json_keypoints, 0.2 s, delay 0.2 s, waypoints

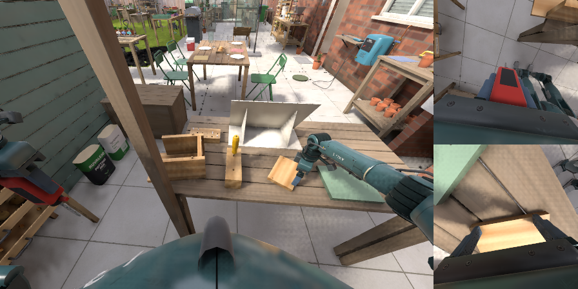R 539 -377 30, 1 1 -100, -83 56 0, 110. L 293 399 320, 0 -2 -100, 1 -100 2, 42. Base. Head 0 44. Camera 108 3 633, 72 0 -69, 0 -100 0
{"right": {"points": [538.1, -378.5, 149.9, 592.9, -413.3, 29.9, 485.1, -341.1, 29.8]}, "left": {"points": [293.7, 401.1, 440.2, 293.6, 368.3, 320.7, 293.2, 430.1, 319.8]}, "base": [0.0, 0.0, 0.000], "head": [0.000, 0.768]}

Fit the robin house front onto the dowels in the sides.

{"right": {"points": [533.5, -380.6, 129.9, 596.7, -397.9, 10.1, 471.6, -362.4, 9.6]}, "left": {"points": [296.5, 397.5, 441.6, 295.4, 371.1, 321.7, 295.7, 423.0, 321.5]}, "base": [0.1, -0.3, 0.001]}
